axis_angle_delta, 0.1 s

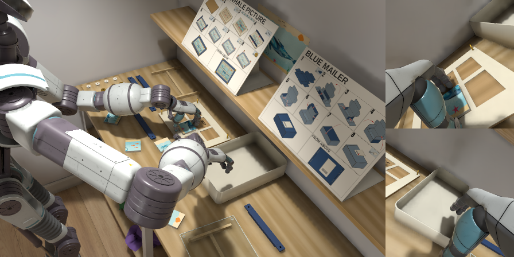R 621 -342 132, 0 1 -100, 100 1 0, 119, tips 21 -14 152, 30 130 154, 6 130 155. L 726 35 40, 8 8 -99, -100 3 -8, 78, tips 21 -8 153, 33 -106 155, 9 -107 155. Base. Camera -12 -1177 1342, 39 62 -68, 87 -50 5

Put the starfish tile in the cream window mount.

right position: 0.0 0.0 0.0; thumb: 0.0 0.0 0.0; index: 0.0 0.0 0.0
left position: -0.3 0.0 -0.1; rotation: 0.17 -0.99 0.02 0.2; gripper: 8.1; thumb: 0.0 0.1 0.0; index: 0.0 0.0 0.0; middle: 0.0 -0.1 0.0
